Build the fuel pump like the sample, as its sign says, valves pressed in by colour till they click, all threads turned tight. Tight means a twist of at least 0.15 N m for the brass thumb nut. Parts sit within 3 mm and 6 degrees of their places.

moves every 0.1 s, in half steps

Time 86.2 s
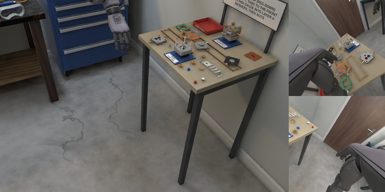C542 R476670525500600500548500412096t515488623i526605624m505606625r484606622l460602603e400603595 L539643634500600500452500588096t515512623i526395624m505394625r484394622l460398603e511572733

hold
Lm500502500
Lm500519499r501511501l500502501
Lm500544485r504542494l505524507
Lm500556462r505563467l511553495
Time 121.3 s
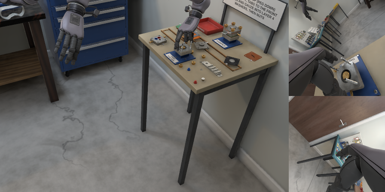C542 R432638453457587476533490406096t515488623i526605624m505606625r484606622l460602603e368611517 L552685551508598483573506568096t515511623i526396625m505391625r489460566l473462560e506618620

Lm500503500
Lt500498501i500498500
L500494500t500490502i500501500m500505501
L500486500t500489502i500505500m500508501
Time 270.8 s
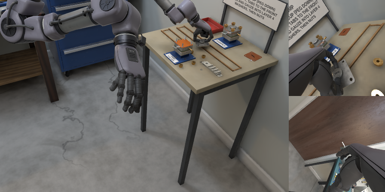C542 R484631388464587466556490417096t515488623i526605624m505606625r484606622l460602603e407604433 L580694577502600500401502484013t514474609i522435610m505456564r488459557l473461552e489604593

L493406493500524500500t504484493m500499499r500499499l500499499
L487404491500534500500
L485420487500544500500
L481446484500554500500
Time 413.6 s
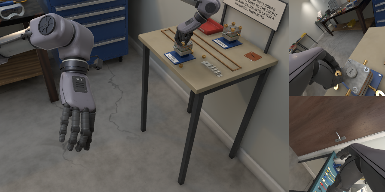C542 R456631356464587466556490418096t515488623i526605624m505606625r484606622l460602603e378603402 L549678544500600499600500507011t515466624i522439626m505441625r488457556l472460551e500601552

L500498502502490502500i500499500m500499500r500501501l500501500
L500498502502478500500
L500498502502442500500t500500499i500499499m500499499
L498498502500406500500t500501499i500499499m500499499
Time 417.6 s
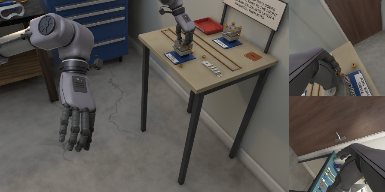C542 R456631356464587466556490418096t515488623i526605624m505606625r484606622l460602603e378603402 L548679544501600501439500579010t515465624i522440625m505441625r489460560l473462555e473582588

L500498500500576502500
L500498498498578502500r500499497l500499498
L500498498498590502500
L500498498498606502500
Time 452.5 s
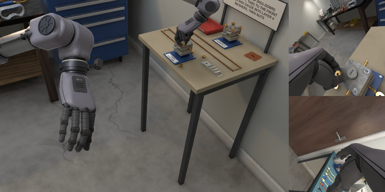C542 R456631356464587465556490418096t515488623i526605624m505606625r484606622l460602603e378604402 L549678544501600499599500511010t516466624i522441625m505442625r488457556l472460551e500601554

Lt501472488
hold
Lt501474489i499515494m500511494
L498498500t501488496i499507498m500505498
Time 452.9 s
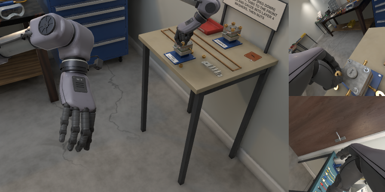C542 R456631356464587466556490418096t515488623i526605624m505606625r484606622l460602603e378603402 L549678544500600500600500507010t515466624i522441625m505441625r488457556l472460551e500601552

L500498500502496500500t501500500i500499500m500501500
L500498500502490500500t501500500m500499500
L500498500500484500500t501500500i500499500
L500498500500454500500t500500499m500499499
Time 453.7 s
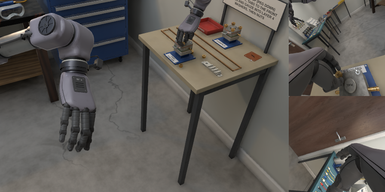C542 R456631356464587466556490418096t515488623i526605624m505606625r484606622l460602603e378603401 L549678544500600501558499581019t516470623i522436625m505437625r488457556l472460551e497592571

L498498500498382500500r500501502l500501502
L498500500498382500500t499500501r500502506l500501504
L498500500498382498500m500499500r500503507l500501505
L498500498500392498500t499500501r500502506l500501505
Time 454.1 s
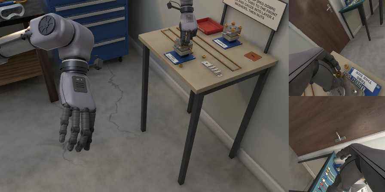C542 R456631356464587466556490418096t515488623i526605624m505606625r484606622l460602603e378603401 L548677544499600501477499597020t515471624i522435625m505436625r489460562l473461555e487580587

L498500498500410498500r500501505l500501504
L500500496498424498500l500501503
L500500498498426496500l500501502
L500500498500428496500
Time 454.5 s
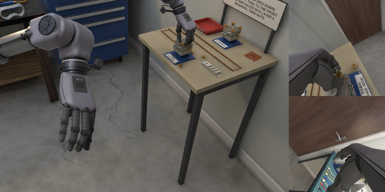C542 R456631356464587466556490418096t515488623i526605624m505606625r484606622l460602603e378603402 L548677544499600500429499570020t515471624i522435625m505436625r489460566l473462559e474581589

L500500496500426498500
L500500496500424498500
L500502498502422498500
L500502500502416498500
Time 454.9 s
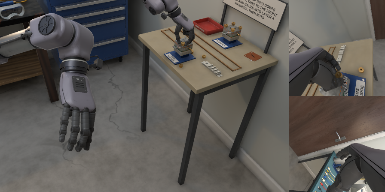C542 R456631356464587466556490418096t515488623i526605624m505606625r484606622l460602603e378603402 L548677544499600499403499523020t515471624i522435625m505436625r489460566l473463559e461590581

L502502500502404498500
L504500500502392498500
L504500498502386500500
L502500500502382500500
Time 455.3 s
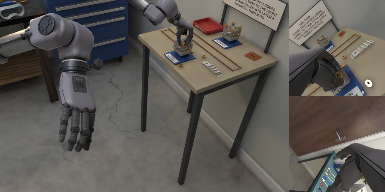C542 R456631356464587465556490418096t515488623i526605624m505606625r484606622l460602603e378603402 L549678544500600499415499447020t515471624i522435625m505436625r489460566l473463559e456601565

L502500500502380500500
L500500500504382500500
L500500500502378502500
L500500500502382502500
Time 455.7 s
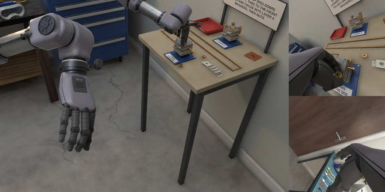C542 R456631356464587465556490418096t515488623i526605624m505606625r484606622l460602603e378603402 L549678544501600499484499401020t515471624i522435625m505436625r489460566l473463559e467610547

L502500502502382502500
L502500500502380502500
L500498500502408504500
L498498502502454504500
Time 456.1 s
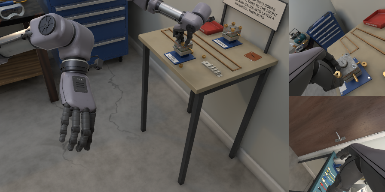C542 R456631356464587465556490418096t515488623i526605624m505606625r484606622l460602603e378603402 L549678544501600500553500416020t515471624i522435625m505436625r489460566l473463559e484610540

hold
hold
hold
L500500498500508500500t500496500i500502501m500502501
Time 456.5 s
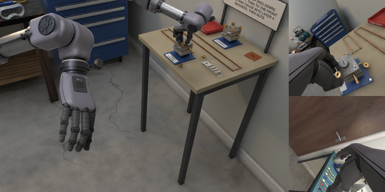C542 R456631356464587466556490418096t515488623i526605624m505606625r484606622l460602603e378603402 L549678544500600501555500417020t515471624i522435625m505436625r489460566l473463559e486610540

L498500498500522500500t500495500i500503501m500504501
L498502498498560500500t500495500i500504500m500504500
L498502498498596500500t499500500i499506500m500506500
L498502498500614500500t500498499i500502499m500502499
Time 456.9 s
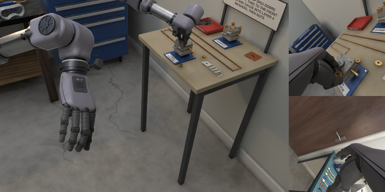C542 R456631356464587466556490418096t515488623i526605624m505606625r484606622l460602603e378603402 L549678544500600500509500400014t515468625i522438626m505440626r489460566l473463559e477611541

L500500498502620500500t501487496i499507498m500506498r500500499l500500499
L502498498500622498500t503475490i499512495m500509495r500500497l500500498
L500498498500620498500t504469486i499516494m500513493l500500497
L500498498498620498500r500500497
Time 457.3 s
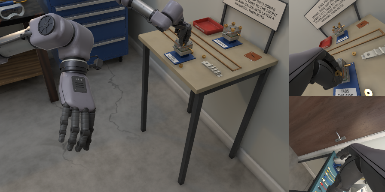C542 R456631356464587466556491418096t515488623i526605624m505606625r484606622l460602603e378603401 L548678544499600501430500428010t515464624i522439625m505441625r489460563l473463557e460607553

L502498498498618498500i499516494r500500497l500500498
L502498498498620498500t504472488m500513494l500500498
L500498498498614498500r500500497l500500498
L500498498498604500500
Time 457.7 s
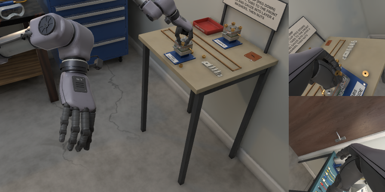C542 R456631357464587466556491418096t515488623i526605624m505606625r484606622l460602603e378603401 L548678544500600501400500506010t515464624i522439625m505441625r489460560l473463554e456596573

L500498496498588500500r500499497l500499498
L502498496498582500500
L500498496498576500500
L500498496498574500500t504471487r500499499l500499498
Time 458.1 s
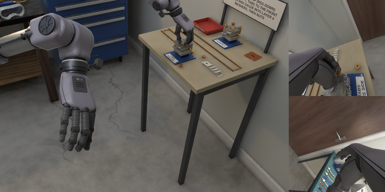C542 R456631357464587466556490418096t515488623i526605624m505606625r484606622l460602603e378603402 L548678544500600501416500555010t515465624i522440625m505441625r488459557l473462553e465587584

L500500496498572502500
L500500496500572502500
L500498496500576502500r500499499l500499499
L498498496498578502500
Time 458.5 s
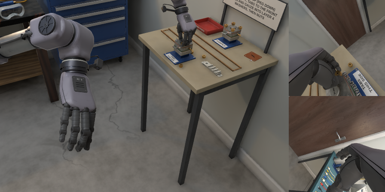C542 R456631356464587466556490418096t515488623i526605624m505606625r484606622l460602603e378603402 L548678544501600501455499589010t515465624i522440625m505441625r488458557l472461551e480579589

L498498496498590502500
L498498496498606502500
L500498496500618504500
L498498496500620504500
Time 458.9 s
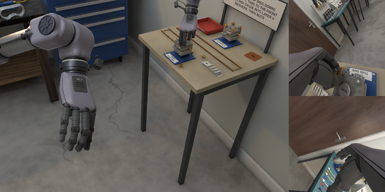C542 R456631356464587465556490418096t515488623i526605624m505606625r484606622l460602603e378604402 L548678544501600500536499593010t515465624i522440625m505441625r488458556l472460551e492586581

L498500496500618504500
L498500498502620504500
L498498498502620502500
L498498498502616502500
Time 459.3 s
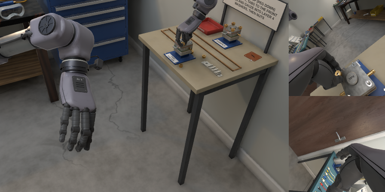C542 R456631356464587465556490418096t515488623i526605624m505606625r484606622l460602603e378604402 L549678544502600498594499534010t515465624i522440625m505441625r488458556l472460551e500597562

L498498498504586504500
L498498498504540504500
hold
hold
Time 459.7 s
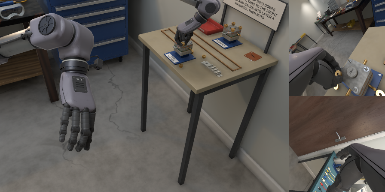C542 R456631356464587466556490418096t515488623i526605624m505606625r484606622l460602603e378603402 L549678544500600499600500506010t515465624i522440625m505442625r488458556l472460551e500602552

L498498500502498502500t503473488i499514494m500511495
L498498500502494502500t501487496i499507498m500505498
L498496502502488500500t500501500i500499500m500499500
L498496502502476500500
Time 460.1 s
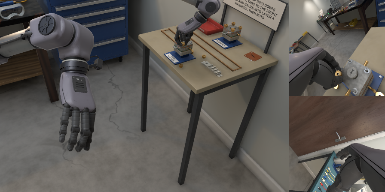C542 R456631356464587466556490418096t515488623i526605624m505606625r484606622l460602603e378603402 L549678544500600500599500510012t515466624i522439625m505441625r488458556l472460551e501601553

L498498502500442500500i500499500
L498498502500406500500t501500500m500500499
L498498502500384500500t501501500i500499500m500498500
L498498500498378500500t501502500i500497500m500497500
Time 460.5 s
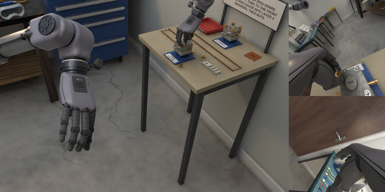C542 R456631356464587466556490418096t515488623i526605624m505606625r484606622l460602603e378603401 L549678544500600501577499563016t515469625i522437626m505438625r488458556l472460551e499595567

L498498498498378500500t500502499m500497500
L498498498498378500500i500499500
L498498498498376500500m500499500r500502505l500501504
L498500500498382498500t500501500r500501505
